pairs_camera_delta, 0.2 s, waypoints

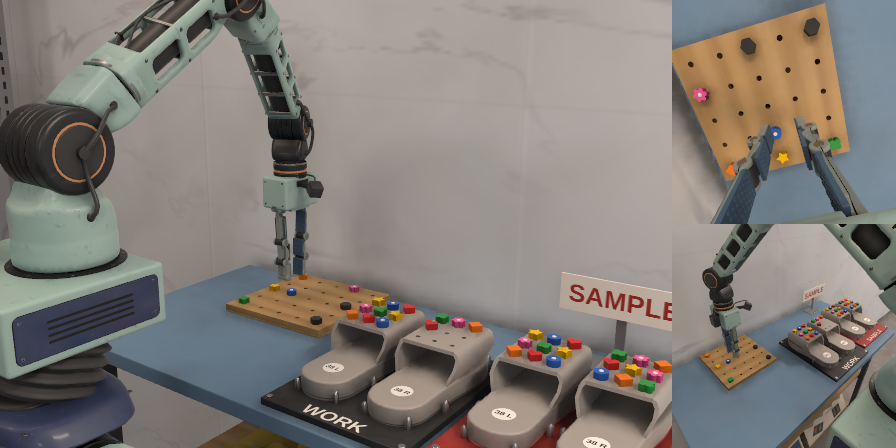R -86 83 1490, 0 97 24, -61 19 -77, 32. Base. Camera 536, -1 -97 -25

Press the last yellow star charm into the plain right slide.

position x=-25 y=+2 z=+38 rotation rx=+0.4 ry=-0.3 rz=-0.4 | base forward=+0 left=+0 turn_left=+0.0
